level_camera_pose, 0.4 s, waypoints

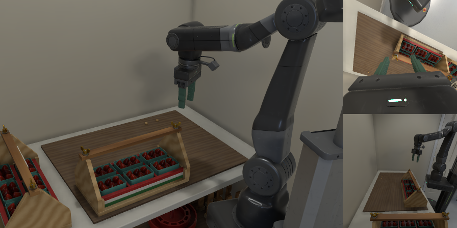R 76 514 1122, 0 100 0, -45 0 -90, 60. Base. Camera 834, 2 45 89, 100 -5 0
R519629530500600500455500410060 B500500500

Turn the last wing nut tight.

done
